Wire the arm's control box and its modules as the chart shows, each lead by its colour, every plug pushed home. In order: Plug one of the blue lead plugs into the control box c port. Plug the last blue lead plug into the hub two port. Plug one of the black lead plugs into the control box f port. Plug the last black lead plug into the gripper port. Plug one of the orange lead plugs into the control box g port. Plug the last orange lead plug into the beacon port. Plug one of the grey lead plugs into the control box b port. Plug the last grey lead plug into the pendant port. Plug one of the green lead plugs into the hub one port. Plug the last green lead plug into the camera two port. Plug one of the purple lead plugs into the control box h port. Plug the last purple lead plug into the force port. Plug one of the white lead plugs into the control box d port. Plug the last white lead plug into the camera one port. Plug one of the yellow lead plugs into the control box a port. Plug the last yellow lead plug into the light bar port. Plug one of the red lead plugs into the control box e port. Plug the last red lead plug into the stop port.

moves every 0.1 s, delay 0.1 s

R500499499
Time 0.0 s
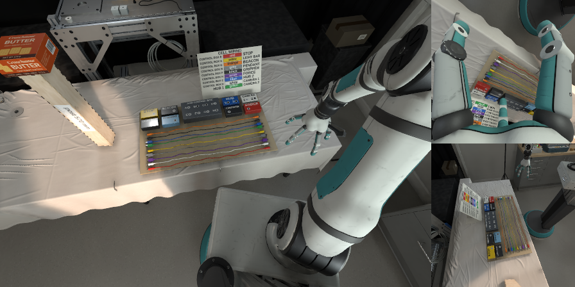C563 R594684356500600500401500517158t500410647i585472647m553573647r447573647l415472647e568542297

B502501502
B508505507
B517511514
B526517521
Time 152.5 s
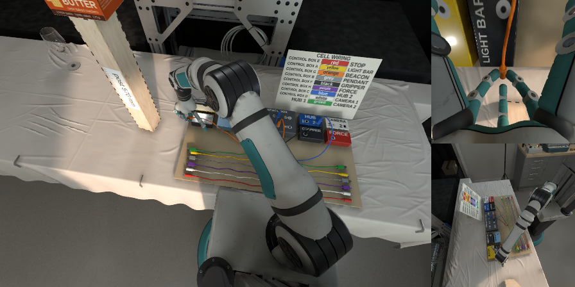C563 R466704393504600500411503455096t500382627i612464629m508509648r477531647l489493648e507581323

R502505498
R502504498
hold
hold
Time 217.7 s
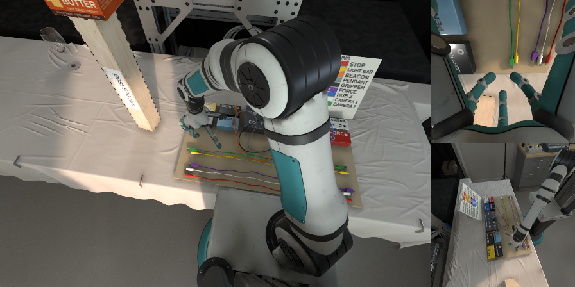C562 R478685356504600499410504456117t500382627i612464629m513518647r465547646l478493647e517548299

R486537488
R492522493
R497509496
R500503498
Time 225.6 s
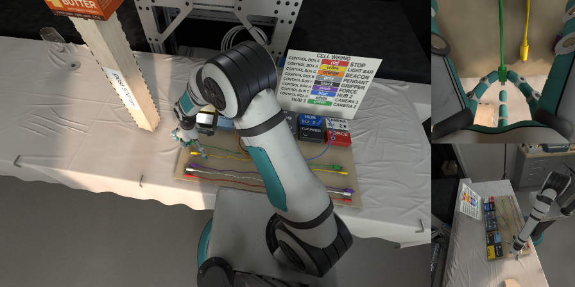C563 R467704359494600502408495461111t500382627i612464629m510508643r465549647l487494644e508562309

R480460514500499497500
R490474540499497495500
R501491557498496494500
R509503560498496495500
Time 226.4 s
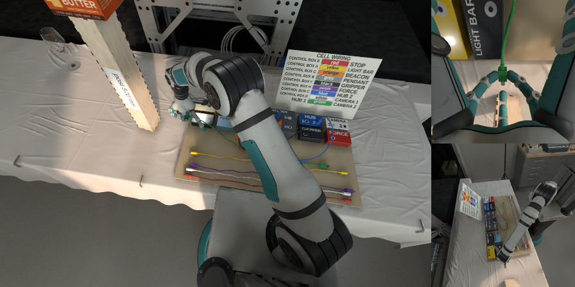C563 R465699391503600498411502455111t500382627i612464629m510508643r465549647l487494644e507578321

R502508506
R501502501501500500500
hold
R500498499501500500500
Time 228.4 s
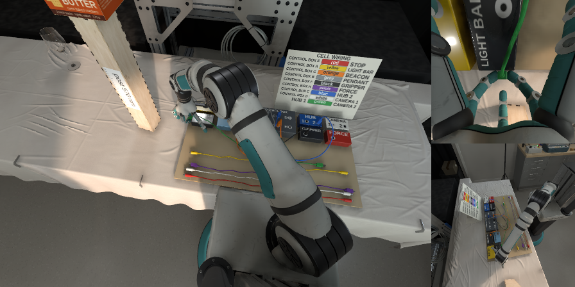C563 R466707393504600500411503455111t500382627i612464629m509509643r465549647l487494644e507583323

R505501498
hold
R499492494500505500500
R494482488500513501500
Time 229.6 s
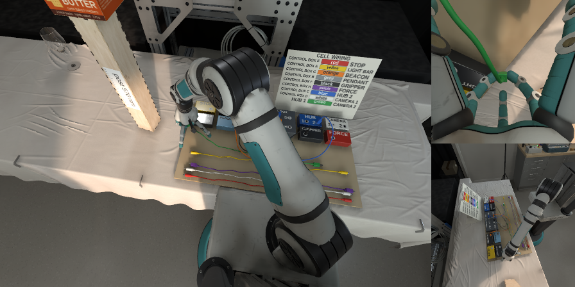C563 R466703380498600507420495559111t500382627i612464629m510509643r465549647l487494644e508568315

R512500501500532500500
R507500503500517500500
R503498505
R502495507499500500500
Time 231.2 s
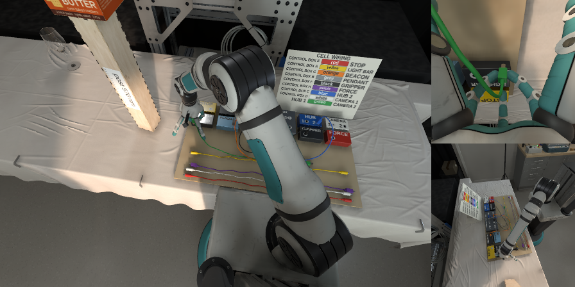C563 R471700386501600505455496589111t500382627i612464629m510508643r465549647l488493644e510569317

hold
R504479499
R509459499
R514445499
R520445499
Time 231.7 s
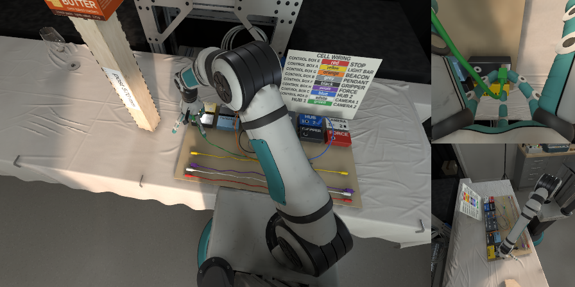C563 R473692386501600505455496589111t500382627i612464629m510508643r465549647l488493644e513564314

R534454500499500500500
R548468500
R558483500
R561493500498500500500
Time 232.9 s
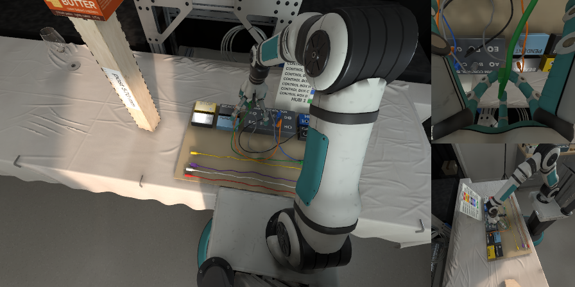C563 R542672387499600501455499589111t500382627i612464629m510508643r465549647l488493644e548546306

R563499500498500499500
R563499501
R563499500499500500500
R563499500
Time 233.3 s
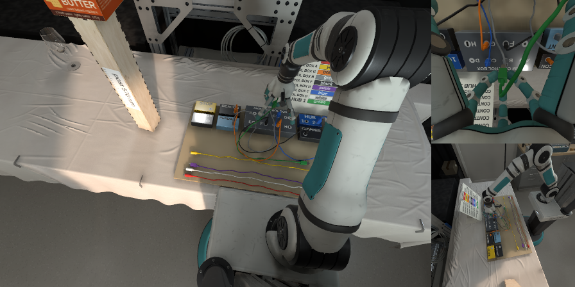C563 R566672387500600499455500589111t500382627i612464629m510508643r465549647l488493644e555547307

R562501500499500499500
R561504500499500499500
R557517500
R550530500499500500500
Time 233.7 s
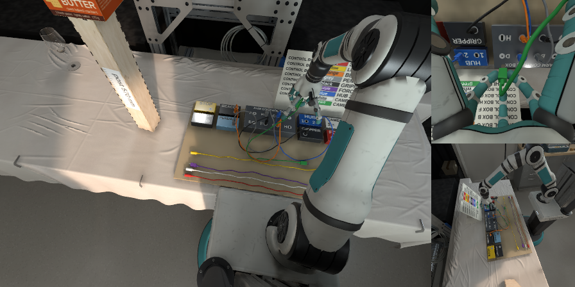C563 R595673388499600498455502589111t500382627i612464629m510508643r465549647l488493644e569553311

R538540500
R527541500
R517532499
R510519499
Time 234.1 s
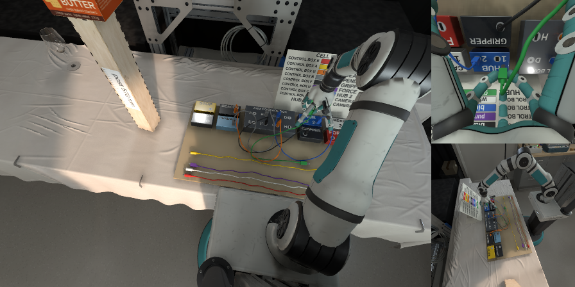C563 R609688388499600497455503589111t500382627i612464629m510508643r465549647l488493644e577562317

R504508500
hold
hold
hold
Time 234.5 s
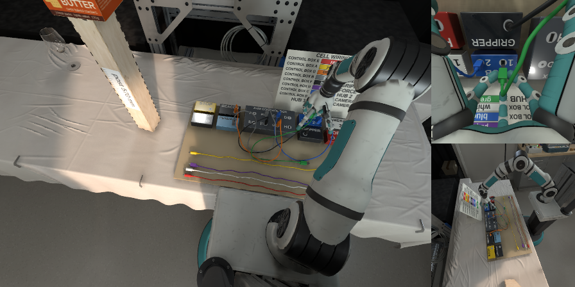C563 R612693388499600497455502589111t500382627i612464629m510508643r465549647l488493644e579565319

hold
hold
hold
R499499499
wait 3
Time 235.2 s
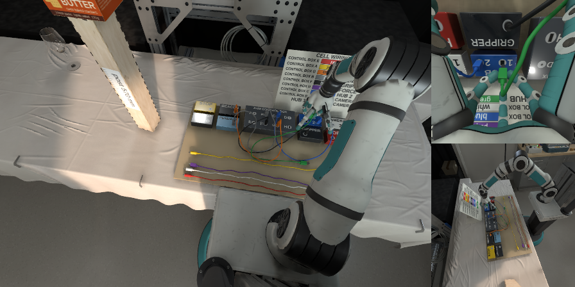C563 R611693388499600497455502589111t500382627i612464629m510508643r465549647l488493644e579565319

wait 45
R501509498505502497500
R501518497510503494500
R500515497508502496500
R500506500503501498500
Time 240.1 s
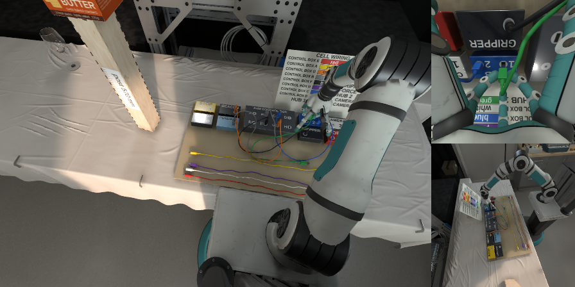C563 R612698387504600505457497590111t500382627i612464629m510508643r465548647l488493644e578564318

R501502501
R500502501
R500503500
R500503500
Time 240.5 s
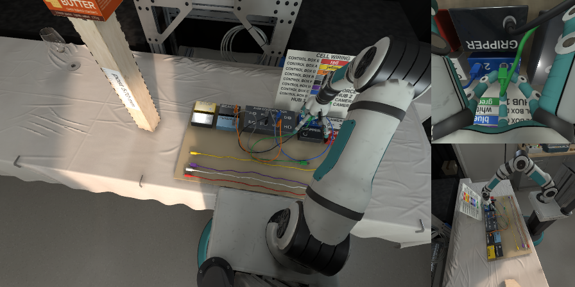C563 R612700388505600506458497591111t500382627i612464629m510508643r465549647l488493644e578565319

R500502499
hold
hold
hold
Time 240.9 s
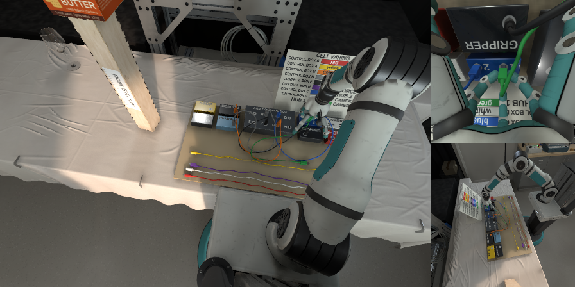C563 R612700388505600506458497591111t500382627i612464629m510508643r465548647l488493644e578566319

R500505499
R500509498
R500510498
R500510498
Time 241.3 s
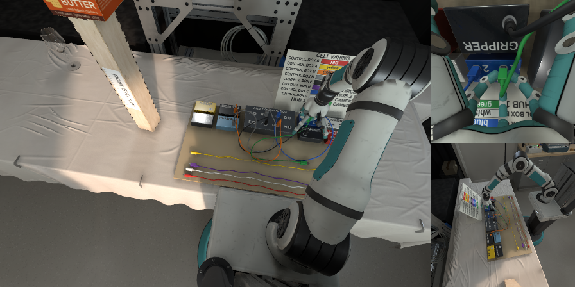C563 R612702389506600506458496591111t500382627i612464629m510508642r465549647l488493644e579567320

R500510497
R500509498i497501502
Ri496501503
R500507499i496502503
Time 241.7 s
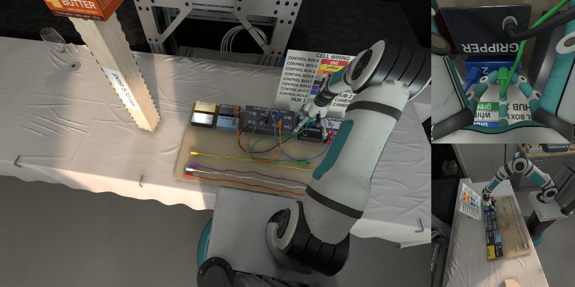C562 R612703389505600506457497590111t500382627i613463628m510508642r465549647l488493643e579568321

R501504499
R501501498i496503503
R501501498i497504503
R501501499
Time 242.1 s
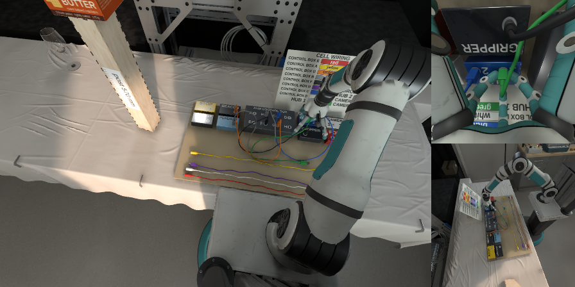C562 R612703388505600506457497590111t500382627i612464629m510508643r465549647l488494644e579567320

hold
hold
hold
Ri500499500m503505500r493510500l495499500
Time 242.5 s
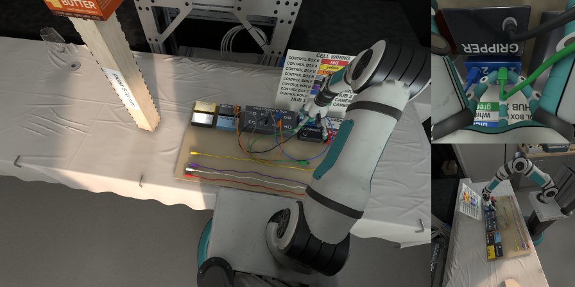C563 R612703388505600506457497590112t500382627i612464629m510508643r465549647l488494644e579567320

Rm504505500r493509500l494498500
Ri499499501m504505500r494508500l494498500
Ri497501502m504505499r496506500l494498499
Ri496502503m504505499r496505500l494498499
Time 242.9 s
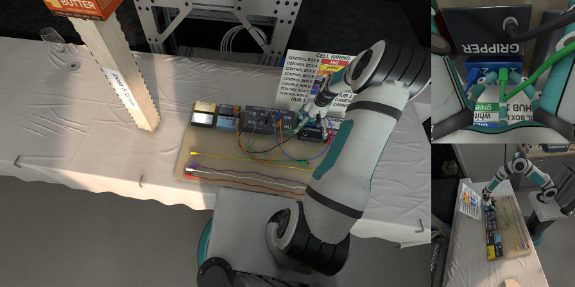C563 R612704388505600506457497590123t500382627i613462628m514513642r458558647l483493643e579568320

Ri497503503m503505499r496505500l494498499
Ri497504503r497505500l493497500
R501500500i497505503r497504500l491496502
Ri497506503r497504500l489494504
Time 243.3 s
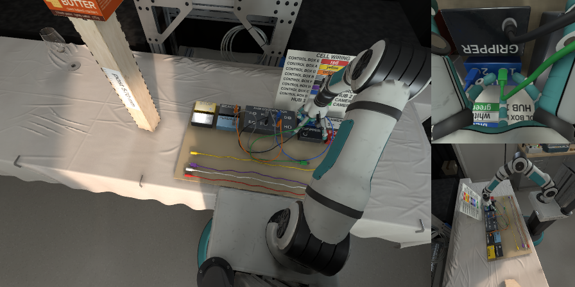C563 R612704388505600506457497590133t500382627i611463629m517518641r453565647l480492640e579567320

Rr497504499l491494504
R502500500501501500500i499505502r497504499l493494504
Ri500505501l496495503
Ri501504500l498496503
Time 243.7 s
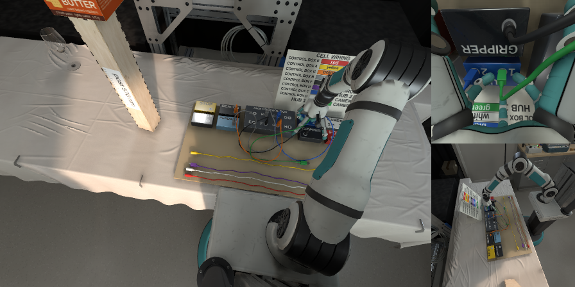C563 R612703388505600506456497590137t500382627i611465629m517518641r450569646l478491643e579567320

R502498501i501503500l499496503
R502486502i501502500l498497503
R502470503499502501500i500501500
R501451502496503503500i499499500l498501500
R500439498495507505500i499498500m497499502l501503500
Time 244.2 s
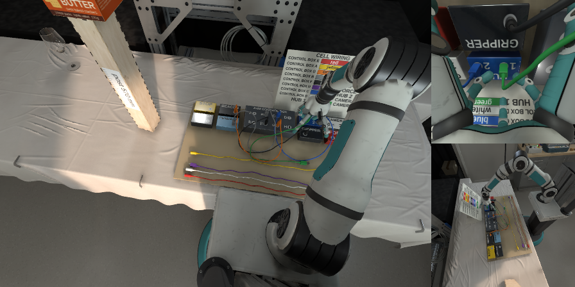C563 R612695389504600504458498591137t500382627i612466629m517519641r449570646l477488646e577562317

R496441482496518504500m495497501l502504500
R491453463498529502500i501498499m495496501l502503501
R486471447499540501500m497498501l501502501
R484487439499546501500m499500502
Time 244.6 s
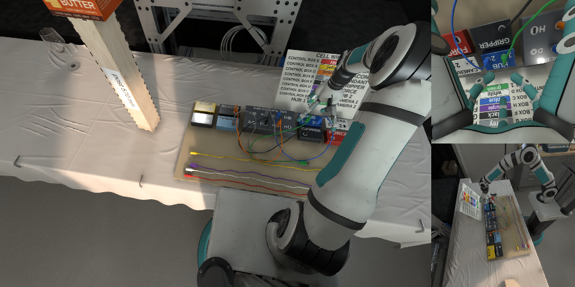C563 R610675381501600500481500598134t500382627i611464630m513516643r449570646l478492646e574552307

R484498437498548502500m500501502
R485504437499548502500m501502503
R486518441499546501500
R487532446499541501500
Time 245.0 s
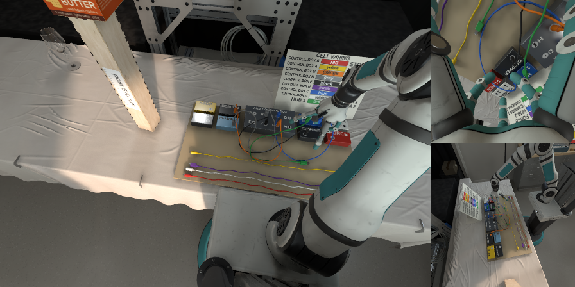C563 R603673356498600500548501588135t500382627i612463629m513517645r449570646l478492646e569540291

R490543458499532501500
R494547470500523501500
R496538481500514501500
R498524488500508500500
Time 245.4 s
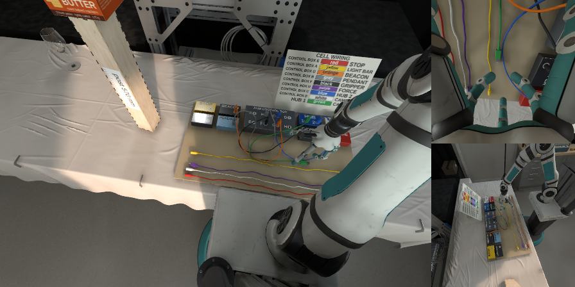C562 R599689338497600500584502554135t500382627i612463629m513518647r449570646l478492646e572541292

R499511494500504500500
hold
R500499499
hold
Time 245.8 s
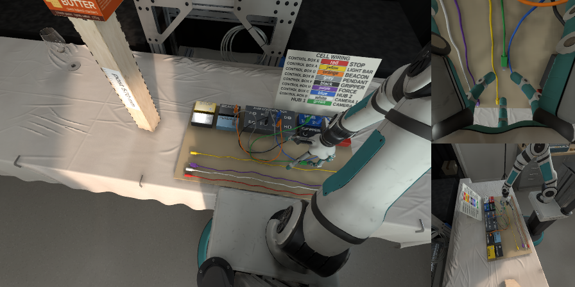C562 R598696335497600500588503547135t500382627i612463629m513518647r449570646l478492646e575543295

R501500499
R506504497497501499500
R511509495494501499500
R515514494491502499500
R517518494490502499500
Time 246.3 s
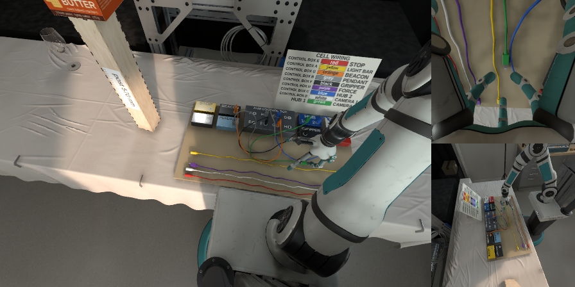C562 R601698334497600496588504547135t500382627i612463629m513518647r449570646l478492646e577545297

R514523495493501500500
R509525496496501500500
R504519497
R500512499
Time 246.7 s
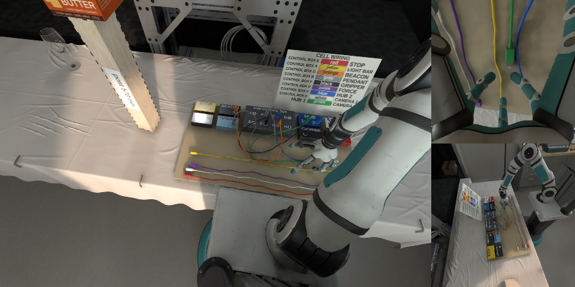C563 R606708332497599485589509544135t500382627i612463629m513518647r449570646l478492646e583554305

R500505500501500499500
R500502501503500498500
R500501504506500496500
R500501506509500494500
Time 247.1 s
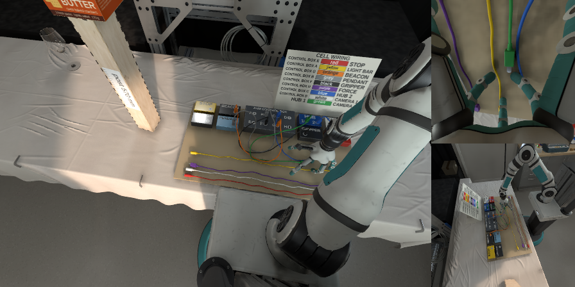C563 R607711332498599486590507544135t500382627i612463629m513518647r449570646l478492646e584556306

R500500505508499494500
R498500504507499495500
R487500504
R477500504
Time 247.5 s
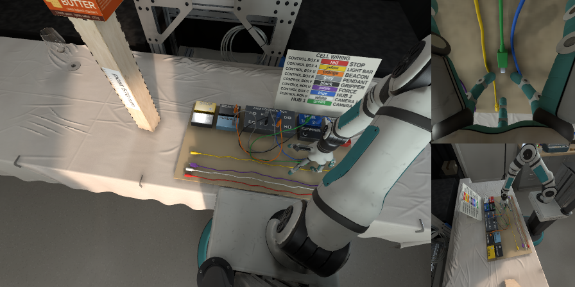C562 R606712335507600498589494544135t500382627i612463629m513518647r449570646l478492646e581554306

R480499501
R489499499
R494499498
R496500498
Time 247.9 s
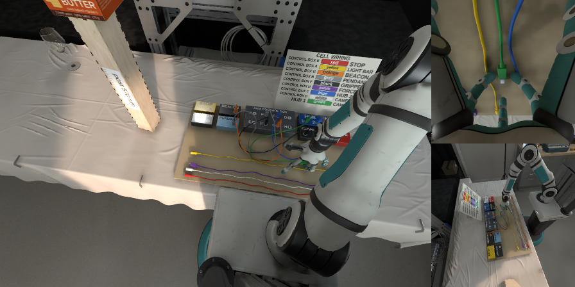C563 R599712336507600498589494545135t500382627i612463629m513518647r449570646l478492646e578553307

R498500498
hold
R500499499
hold
Rm496495500r503496500l506502500
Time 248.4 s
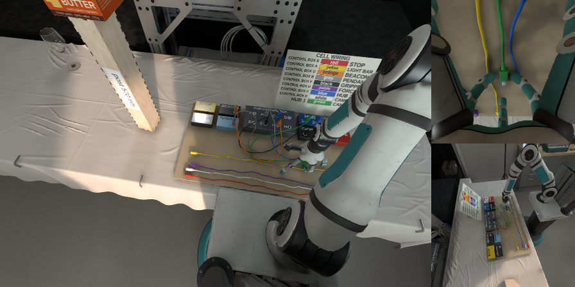C563 R598712335507600498589494545135t500382627i612463629m513518647r449570646l478492646e578553307

Rm493490495r507490503l511504495
Rm492489494r507490503l512504494
Rm492489493r507491502l512504494
Rm492490492l511505494
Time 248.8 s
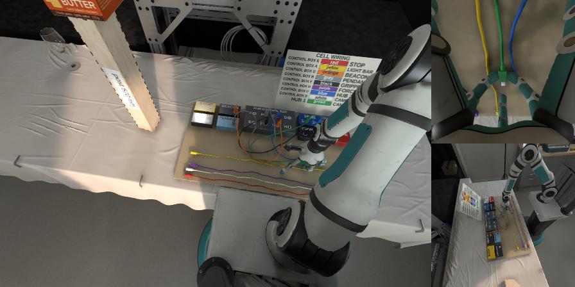C563 R598712335507600498589494545121t500382627i612463629m509511644r457559649l487494644e578553307

Rm491491492r503495500l511506493
Rr503496499
Rr503496499
Rr503496499
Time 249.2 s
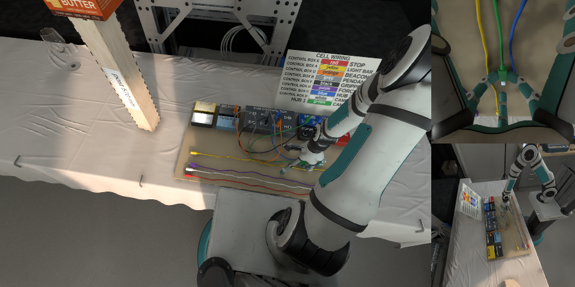C563 R598712335507600498589494545116t500382627i612463629m509509643r461554649l487494644e578553307

Rr503496499
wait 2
R504487501
R509472503
R516456505501500501500
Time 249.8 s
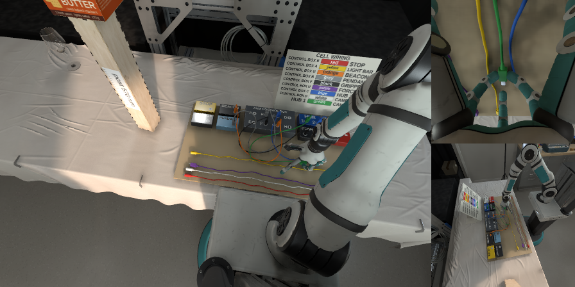C563 R599708336507600498589494545113t500382627i612463629m509509643r464550647l487494644e576549303

R521447507
R532449511500500502500
R542459515
R552475518500500502500
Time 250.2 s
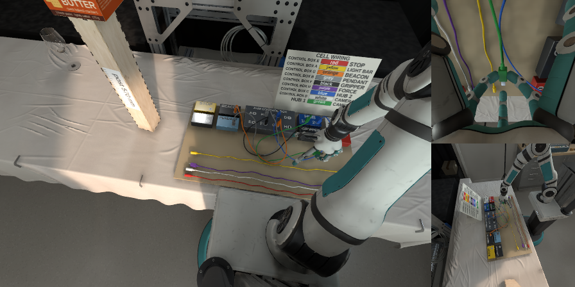C562 R608690339506600499589495545113t500382627i612463629m509509643r464550647l487494644e574542293

R558488519500500503500
R561495519500500503500
R561496519501500502500
R560496519501500502500
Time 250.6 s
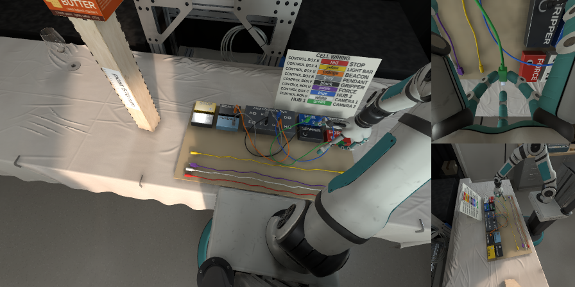C563 R631683347501600499589499545113t500382627i612463629m509509643r464550647l487494644e584547294

R560498519
R557505520500500501500
R550516519501500502500
R527532515
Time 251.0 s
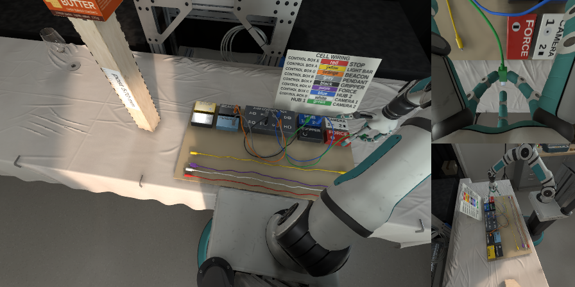C562 R657683356498600500589502545113t500382627i612463629m509509643r464550647l487494644e598560300

R504543510
R492537505
R492523503
R495510501
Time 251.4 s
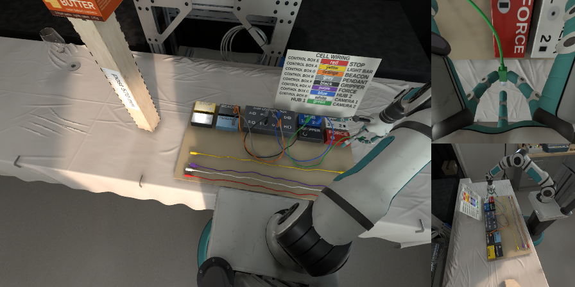C563 R662700360496600500589503545113t500382627i612463629m509509643r464550647l487494644e605575306

hold
hold
hold
hold
R499502499
